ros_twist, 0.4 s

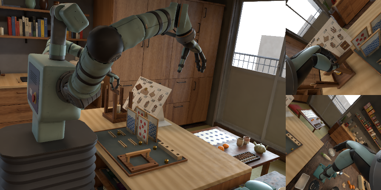R 379 -407 525, 0 0 -100, 100 0 0, 81, tips 13 -10 103, 18 89 104, 3 89 105. L 463 352 254, 0 -2 -100, -100 -1 0, 1, tips 13 -33 104, 18 -46 104, 4 -46 102. Base. Camera -251 -1069 664, 53 80 -27, 84 -53 8

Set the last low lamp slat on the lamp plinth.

right_twist: {linear: {x: 0.000, y: 0.001, z: 0.000}, angular: {x: 0.00, y: 0.00, z: 0.00}}
right_gripper: {position: 0.081}
right_thumb: {thumb_x: 0.000, thumb_y: 0.000, thumb_z: 0.000}
right_index: {index_x: 0.000, index_y: 0.000, index_z: 0.000}
right_middle: {middle_x: 0.000, middle_y: 0.000, middle_z: 0.000}
left_twist: {linear: {x: 0.049, y: 0.192, z: 0.044}, angular: {x: -0.06, y: 0.00, z: 0.00}}
left_gripper: {position: 0.000}
left_thumb: {thumb_x: 0.000, thumb_y: 0.000, thumb_z: 0.000}
left_index: {index_x: 0.000, index_y: 0.000, index_z: 0.000}
left_middle: {middle_x: 0.000, middle_y: 0.000, middle_z: 0.000}
cmd_vel: {linear: {x: 0.000, y: 0.000}, angular: {z: 0.000}}
